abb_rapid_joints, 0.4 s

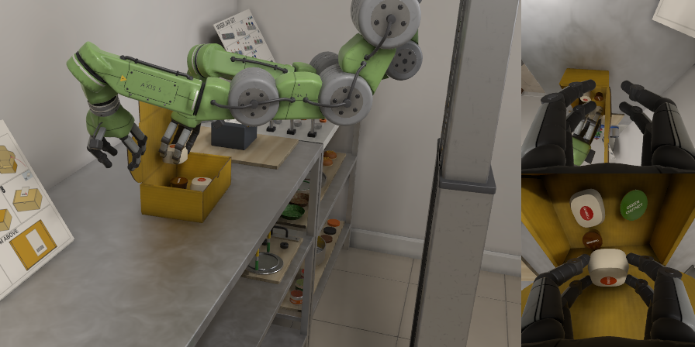R joints -26 -8 73 40 23 -105 -29, 570 -3 126, 34 -2 -94, 4 100 -1, 50, tips 19 -32 146, 18 33 146, -18 33 146, -18 -32 146. L joints 14 23 53 31 82 -142 -129, 609 222 189, 1 -44 -90, 100 3 0, 36, tips 18 26 147, 18 -26 147, -18 -26 147, -18 26 147. Torso joints 763. Base. Camera 30 1438 720, 20 -90 -39, -97 -23 3
T_ROB_R: MoveAbsJ [-26.4,-8.1,72.7,39.7,23.1,-105.1,-29.0], vmax, fine, tool0;
T_ROB_R: g_MoveTo 49.8;
T_ROB_R: Set_thumb [18.8,-32.4,146.4];
T_ROB_R: Set_index [18.4,33.4,146.4];
T_ROB_R: Set_middle [-18.4,32.6,146.3];
T_ROB_R: Set_ring [-18.4,-32.2,146.4];
T_ROB_L: MoveAbsJ [14.3,22.5,52.8,30.9,82.4,-141.8,-128.7], vmax, fine, tool0;
T_ROB_L: g_MoveTo 35.7;
T_ROB_L: Set_thumb [18.3,25.8,146.8];
T_ROB_L: Set_index [18.4,-25.9,147.0];
T_ROB_L: Set_middle [-18.4,-26.2,147.1];
T_ROB_L: Set_ring [-18.4,25.9,146.6];
Set_torso [763.0];
Set_base [0.0,0.0,0.0];

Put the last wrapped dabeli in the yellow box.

T_ROB_R: MoveAbsJ [-30.7,-0.8,68.5,34.9,21.9,-103.4,-26.7], vmax, fine, tool0;
T_ROB_R: g_MoveTo 34.9;
T_ROB_R: Set_thumb [18.5,-23.0,144.7];
T_ROB_R: Set_index [18.4,19.5,143.8];
T_ROB_R: Set_middle [-18.4,19.8,143.6];
T_ROB_R: Set_ring [-18.4,-19.4,143.9];
T_ROB_L: MoveAbsJ [14.3,22.4,53.1,30.9,82.6,-141.9,-128.5], vmax, fine, tool0;
T_ROB_L: g_MoveTo 35.8;
T_ROB_L: Set_index [18.4,-26.0,146.9];
T_ROB_L: Set_middle [-18.4,-25.9,147.0];
T_ROB_L: Set_ring [-18.4,25.8,146.6];
